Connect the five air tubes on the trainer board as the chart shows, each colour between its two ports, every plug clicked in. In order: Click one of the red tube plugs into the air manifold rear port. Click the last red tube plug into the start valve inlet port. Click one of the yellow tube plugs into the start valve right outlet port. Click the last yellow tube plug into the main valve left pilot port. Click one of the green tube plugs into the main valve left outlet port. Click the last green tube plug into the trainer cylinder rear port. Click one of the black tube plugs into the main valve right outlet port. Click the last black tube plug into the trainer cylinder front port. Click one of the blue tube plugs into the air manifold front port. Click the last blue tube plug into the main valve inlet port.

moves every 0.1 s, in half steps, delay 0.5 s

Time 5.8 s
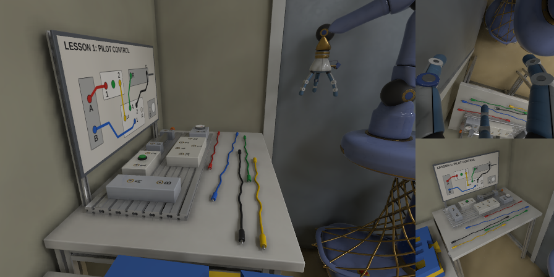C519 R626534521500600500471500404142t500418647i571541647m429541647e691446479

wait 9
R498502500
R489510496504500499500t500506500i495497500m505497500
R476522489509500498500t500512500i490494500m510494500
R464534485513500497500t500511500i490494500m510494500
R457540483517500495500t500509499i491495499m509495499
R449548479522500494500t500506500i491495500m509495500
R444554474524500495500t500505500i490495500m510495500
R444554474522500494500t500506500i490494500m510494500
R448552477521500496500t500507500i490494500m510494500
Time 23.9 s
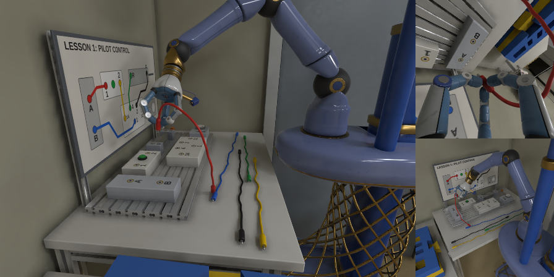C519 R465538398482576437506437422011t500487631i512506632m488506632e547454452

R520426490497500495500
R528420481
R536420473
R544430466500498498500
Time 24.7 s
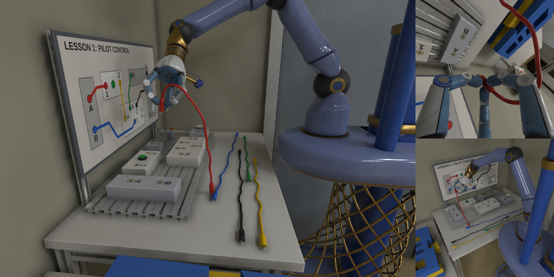C519 R469523395483575436504436423011t500487631i512506632m488506632e555448450

R528482475
R517488485
R507494493
hold
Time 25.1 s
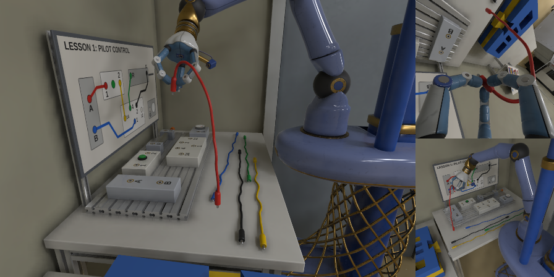C519 R480510387484576436504436423011t500487631i512506632m488506632e567441447

hold
hold
hold
hold
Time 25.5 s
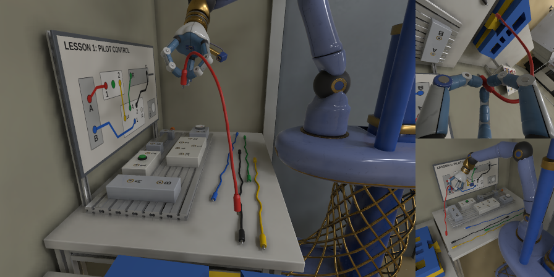C519 R485507382484576436504436423011t500487631i512506632m488506632e571439446

hold
hold
hold
hold
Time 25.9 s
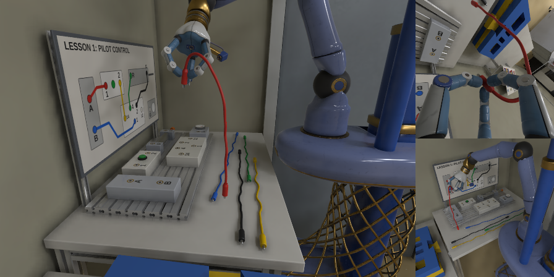C519 R485507382485576436504436423011t500487631i512506632m488506632e570439446

hold
hold
Ri486499491
hold
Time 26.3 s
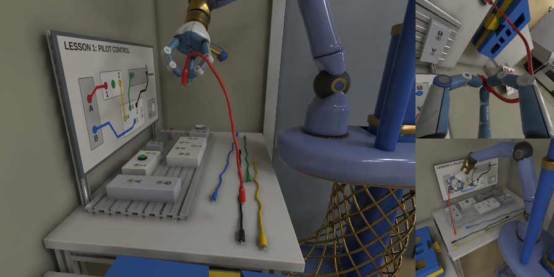C519 R485507382485576436504436423011t500487631i512506632m488506632e570439446

hold
hold
hold
hold
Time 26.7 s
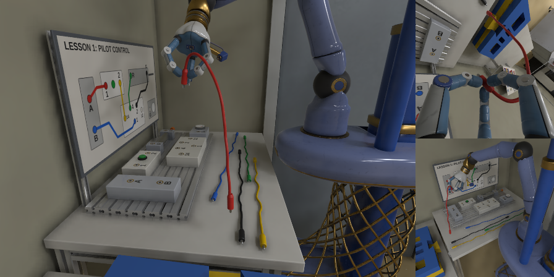C519 R485507382485576436504436423011t500487631i512506632m488506632e570439446

hold
hold
hold
hold
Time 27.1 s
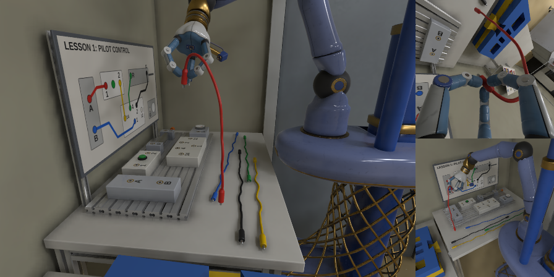C519 R485507382485576436504436423011t500487631i512506632m488506632e570439446

hold
hold
hold
hold
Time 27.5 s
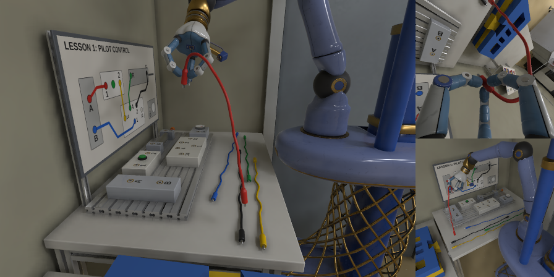C519 R485507382485576436504436423011t500487631i512506632m488506632e570439446

hold
hold
hold
hold
